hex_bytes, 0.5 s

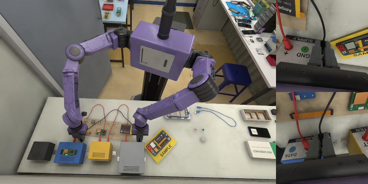R -310 876 186, -1 95 -30, 100 0 -3, 11. L 46 876 180, -1 92 -39, 100 0 -2, 11. Base. Camera 931, 4 86 51, 100 -4 0

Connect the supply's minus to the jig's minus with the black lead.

7067FB8637F57CB805FFF7287FF85F8187BA7FEFFF7FC8007FC
